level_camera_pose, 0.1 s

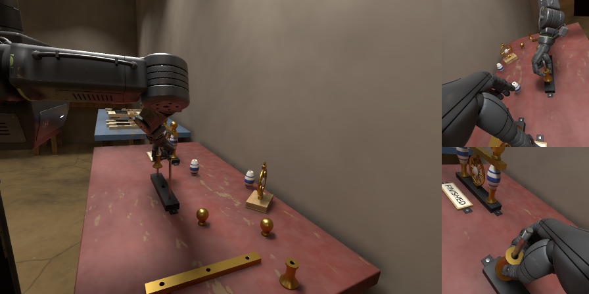R -223 287 823, -33 93 18, 63 7 78, 13, tips 12 24 105, 19 50 102, 4 51 99, -9 34 55, -18 32 50. L -322 109 1048, -15 95 -26, -86 0 51, 81, tips 13 10 103, 18 -89 104, 3 -90 105, -11 -90 102, -24 -88 86. Camera 386, 2 27 96, 100 -7 0
R444572456467593518563507578013t500500500i500500500m500500500r500500500l500500500 L420527512485595474414500551081t500500500i500500500m500500500r500500500l500500500

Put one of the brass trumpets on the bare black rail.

R444580456467593519563507578000t500506499i500499500m500497498
